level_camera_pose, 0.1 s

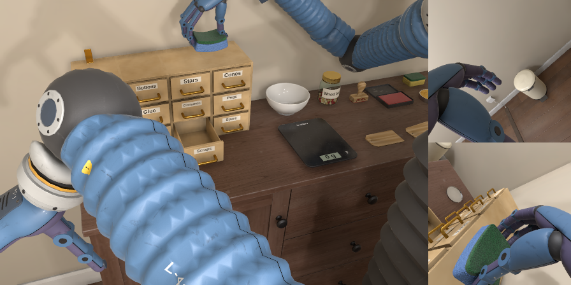R -18 428 1056, -14 97 21, -92 -5 -38, 85, tips 15 -10 141, 23 91 142, 6 90 142, -10 85 138. L -206 403 273, 0 100 0, 95 0 30, 116, tips 15 27 139, 23 -111 142, 6 -111 142, -10 -112 137. Camera 753, 0 60 80, 100 0 0
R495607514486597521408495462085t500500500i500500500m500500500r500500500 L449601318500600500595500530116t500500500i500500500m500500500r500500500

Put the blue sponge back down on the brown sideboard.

R499606515488598514408495461070t500503501i500498500m500499500r500499500 L448601318500600500595500530116
